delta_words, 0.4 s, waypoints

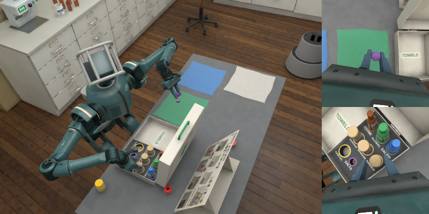R -218 1245 735, 42 86 28, 56 0 -83, 48. L 13 1177 1158, 38 86 -33, -67 1 -74, 23. Base. Camera 1343, -6 74 67, 100 8 0

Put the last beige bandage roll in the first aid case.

R left 22 up 29 near 11 ccw 2 open 6 L left 52 near 85 cw 15 close 5 B500500500
